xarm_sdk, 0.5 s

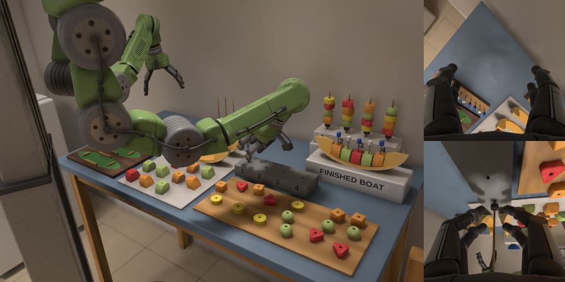R 480 -44 91, -18 59 -79, -94 -34 -4, 30, tips 18 -23 147, 18 24 146, -18 23 147, -18 -23 146. L 363 478 175, 15 14 -98, 94 -31 10, 126, tips 18 74 147, 18 -74 147, -18 -74 147, -18 74 147. Base. Camera 37 -910 583, 31 85 -43, 92 -38 -8
right.set_servo_cartesian([480.4, -44.3, 91.0, -177.0, 37.7, -68.3])
right.set_gripper_position(204)
right.move_thumb(18.4, -22.6, 146.6)
right.move_index(18.4, 23.6, 146.5)
right.move_middle(-18.4, 22.7, 146.5)
right.move_ring(-18.4, -22.8, 146.4)
left.set_servo_cartesian([362.6, 478.3, 174.8, 174.3, -10.4, 72.7])
left.set_gripper_position(850)
left.move_thumb(18.4, 74.0, 146.6)
left.move_index(18.4, -74.1, 146.5)
left.move_middle(-18.4, -74.1, 146.5)
left.move_ring(-18.4, 74.1, 146.5)
base.move(0.0, 0.0, 0.0)

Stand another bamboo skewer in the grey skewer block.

right.set_servo_cartesian([475.0, 41.5, 120.2, -178.5, 26.5, -82.7])
right.set_gripper_position(202)
right.move_thumb(18.4, -22.7, 146.6)
right.move_index(18.4, 23.9, 146.7)
right.move_middle(-18.4, 22.3, 146.1)
right.move_ring(-18.4, -22.9, 146.3)
left.set_servo_cartesian([362.3, 478.7, 174.7, 174.3, -10.4, 72.7])
base.move(0.1, 0.0, 0.0)
